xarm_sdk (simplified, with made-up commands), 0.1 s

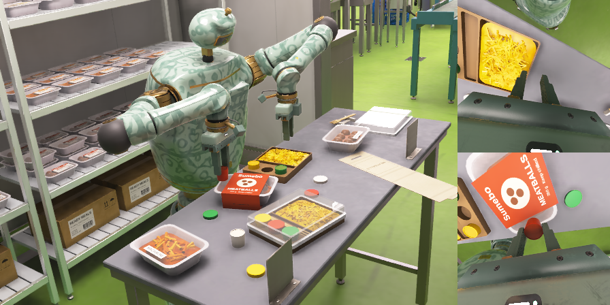R 383 -261 96, 0 -1 -100, 17 -99 1, 35. L 367 101 71, 0 0 -100, -28 96 0, 29. Base. Camera 1342 -1268 721, -62 68 -38, 76 65 -9
right.set_servo_cartesian([382.9, -261.5, 96.0, 179.7, 0.2, 9.7])
right.set_gripper_position(267)
left.set_servo_cartesian([366.5, 101.0, 70.9, -179.8, -0.3, -163.8])
left.set_gripper_position(221)
base.move(0.0, 0.0, 0.0)

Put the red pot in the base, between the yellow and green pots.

right.set_servo_cartesian([390.2, -210.9, 97.0, 180.2, 0.1, 9.3])
right.set_gripper_position(244)
left.set_servo_cartesian([369.2, 153.0, 71.5, -180.3, -0.2, -156.0])
